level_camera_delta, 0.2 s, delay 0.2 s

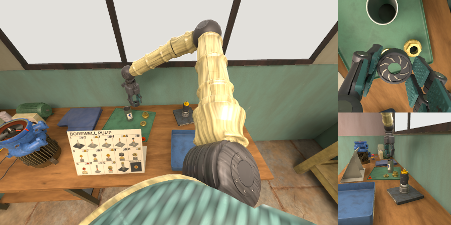R -245 634 734, 0 100 0, 68 0 73, 48. Base. Head -55 45. Camera 847, 0 71 70, 100 0 0

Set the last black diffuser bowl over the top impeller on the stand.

R598490512500501500496 B500500500 E500500
